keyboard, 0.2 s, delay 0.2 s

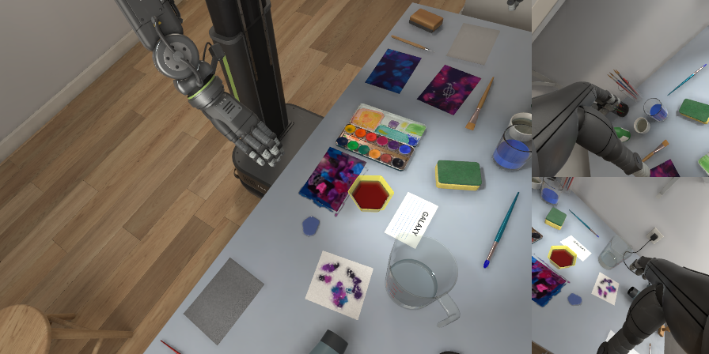R -116 546 416, 0 100 0, 81 0 -58, 81, tips 12 -31 89, 18 110 90, 3 111 91, -11 111 88, -25 102 73. L 336 462 635, 0 100 0, -81 0 59, 81, tips 13 10 103, 18 -89 104, 3 -90 105, -11 -90 102, -24 -88 86. Camera 1596, -13 84 52, 99 15 0

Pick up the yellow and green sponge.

R> d30 f21 s5 k1 q1
